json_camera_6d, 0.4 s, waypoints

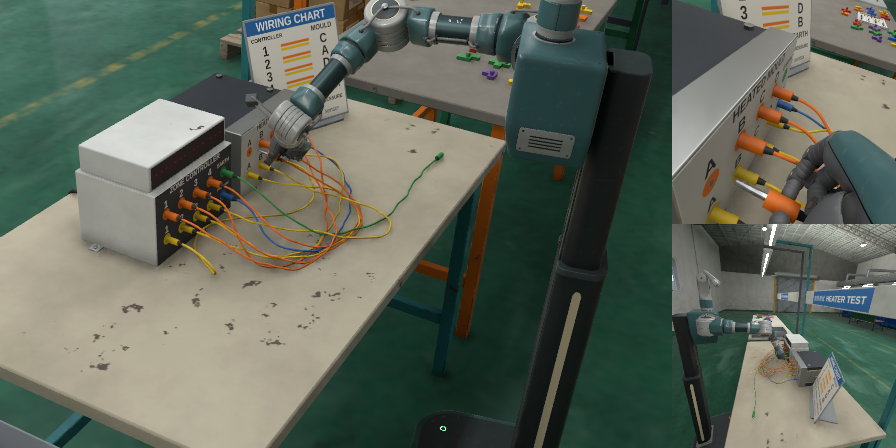R -143 -145 2096, -42 64 64, 44 -48 76, 3, tips 20 34 106, 18 58 108, 7 45 63, -10 43 56, -22 42 51. Base. Camera 1948, 7 -85 -53
{"arm": {"position": [-0.143, -0.145, 2.096], "rotation": [-0.798, -0.597, 0.081, 0.437, -0.480, 0.761], "gripper": 0.003, "thumb": [0.020, 0.034, 0.106], "index": [0.018, 0.058, 0.108], "middle": [0.007, 0.045, 0.063], "ring": [-0.010, 0.043, 0.056], "little": [-0.022, 0.042, 0.051]}, "base": [0.000, 0.000, 0.000]}

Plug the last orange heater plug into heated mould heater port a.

{"arm": {"position": [-0.156, -0.143, 2.103], "rotation": [-0.807, -0.583, 0.095, 0.436, -0.480, 0.761], "gripper": 0.000, "thumb": [0.021, 0.044, 0.101], "index": [0.020, 0.047, 0.102], "middle": [0.007, 0.045, 0.063], "ring": [-0.010, 0.043, 0.056], "little": [-0.022, 0.042, 0.051]}, "base": [0.000, 0.000, 0.000]}
